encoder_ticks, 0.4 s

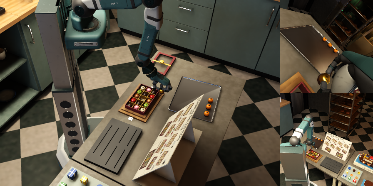R joints 21 67 125 -49 0, 444 -132 81, 0 0 -100, 93 -36 0, 12, tips 17 27 107, 18 65 108, 6 44 67. Torso joints 860. Base. Camera 228 -1265 1231, 6 70 -71, 100 -6 2
2289,2806,3469,1495,2049,12,17,27,107,18,65,108,6,44,67,860,0,0,2048

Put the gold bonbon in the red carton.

2368,2850,3590,1331,2047,0,17,29,105,18,60,106,6,44,66,860,0,0,2048
